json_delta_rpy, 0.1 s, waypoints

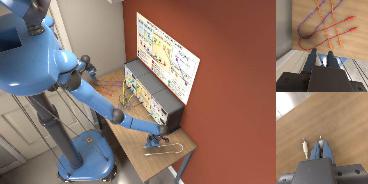R 403 -480 30, -38 17 -91, 40 92 0, 11. L 315 258 151, 14 0 -99, -1 -100 0, 30. Base. Camera 18 -981 1318, 35 57 -74, 85 -52 0

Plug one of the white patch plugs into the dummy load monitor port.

{"right": {"position": {"x": 2.6, "y": -2.0, "z": 25.2}, "rotation": {"roll": 0.0, "pitch": 0.0, "yaw": 8.8}, "grip": 0.00}, "left": {"position": {"x": -1.0, "y": 0.1, "z": 0.8}}, "base": {"forward": 0.8, "left": 0.0, "turn_left": 0.1}}
